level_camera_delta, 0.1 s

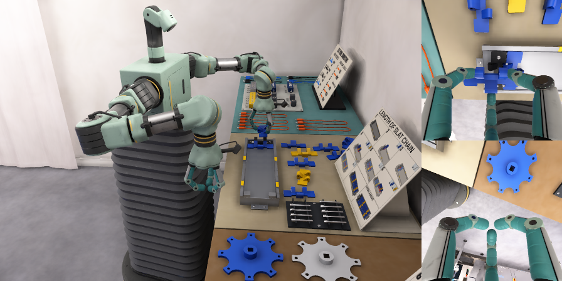R -33 593 858, 0 100 0, -27 0 -96, 12, tips 0 -14 132, 12 7 132, -12 7 133. L 211 707 1494, 0 100 1, 40 1 -92, 56, tips 0 38 146, 34 -19 146, -27 -16 145. Base. Camera 807, -2 45 89, 100 4 0

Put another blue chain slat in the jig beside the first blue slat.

R500500500500500500501t500500500i500500500m500500500 L493500469500439500485t500488497i486514494m507503498 B500500500
